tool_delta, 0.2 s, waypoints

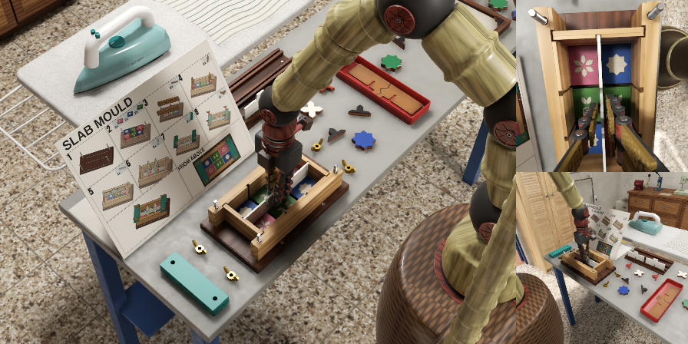R 39 1307 981, 0 100 0, 73 0 -68, 13. Base. Camera 2207, 0 78 62, 100 0 0

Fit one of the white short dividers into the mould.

R500500477500500500500 B500500500
